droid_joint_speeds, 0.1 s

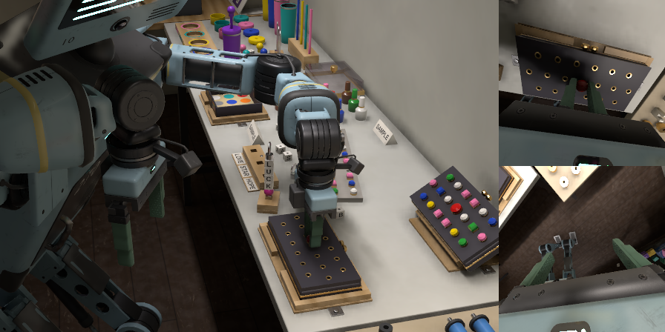R joints 24 118 34 131 -53 89 -129, 332 -314 260, 0 0 -100, 0 -100 0, 110. L joints 116 11 -85 82 84 -93 97, 534 7 63, 0 0 -100, 44 -90 0, 21. Torso joints 354. Base. Camera 670 -1060 827, -21 84 -50, 97 24 0

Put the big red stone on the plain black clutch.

[0.00, 0.00, 0.00, 0.00, 0.00, 0.00, 0.00, 0.00, -0.07, -0.01, -0.03, -0.02, -0.06, 0.06, -0.01, 1.00, 0.000, 0.000, 0.000, 0.00]
